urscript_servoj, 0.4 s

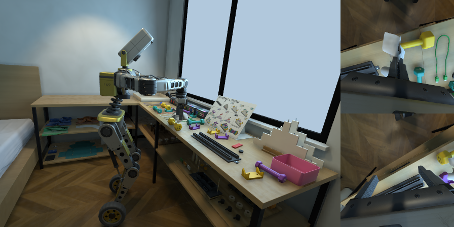R joints 88 61 -86 109 -90 92 -132, 420 -271 184, 0 0 -100, 0 100 0, 110. L joints 82 6 -86 76 -99 91 -121, 465 -31 138, 0 0 -100, 19 98 0, 3. Torso joints 411. Base. Camera 221 -1311 471, 13 96 -25, 99 -11 8
servoj([1.5371, 1.0582, -1.5049, 1.8992, -1.5743, 1.6108, -2.3013]) # right
rq_move(0) # right
servoj([1.4280, 0.1019, -1.5003, 1.3234, -1.7248, 1.5890, -2.1169]) # left
rq_move(249) # left
set_torso([0.411])
set_base([0.000, 0.000, 0.0000])

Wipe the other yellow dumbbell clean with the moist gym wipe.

servoj([1.5383, 1.0578, -1.5042, 1.8995, -1.5734, 1.6123, -2.3005]) # right
servoj([1.4463, 0.2993, -1.4640, 1.5004, -1.6908, 1.6326, -2.0423]) # left
rq_move(242) # left
set_base([0.000, 0.000, -0.0002])
